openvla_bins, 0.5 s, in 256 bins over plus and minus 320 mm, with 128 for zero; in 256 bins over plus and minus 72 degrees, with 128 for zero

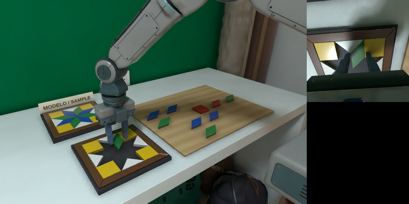R -113 111 682, 0 91 43, 81 -25 53, 40. Base. Camera 418, 0 -91 -42

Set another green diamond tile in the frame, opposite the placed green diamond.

135 112 127 128 136 132 105 128 128 128
